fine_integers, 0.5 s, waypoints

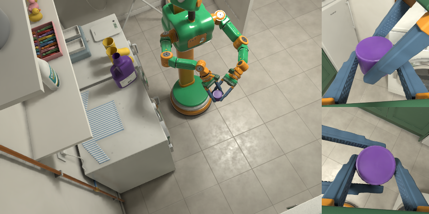R 541 -59 1009, 57 23 -79, 38 -92 0, 58. L 536 -63 1011, 35 -88 -33, -93 -37 0, 56. Camera 1146 -491 2366, -45 6 -89, 37 92 -12
54082,-5939,100852,-28044,-5569,-9668,5769,53618,-6262,101069,17731,-12009,12574,5619

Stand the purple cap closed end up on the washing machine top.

54047,-5915,100930,-28047,-5558,-9639,5356,53632,-6356,101046,17741,-12003,12541,7618
